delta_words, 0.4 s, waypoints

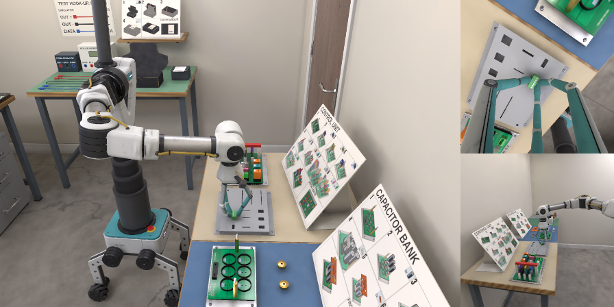R -10 766 906, 0 100 0, -100 0 4, 8, tips 0 -22 199, 5 2 199, -4 2 200. Base. Camera 799, -1 51 86, 100 2 0

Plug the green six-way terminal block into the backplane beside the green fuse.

R up 12 open 8t500517495i480489490m522488489 B500500500
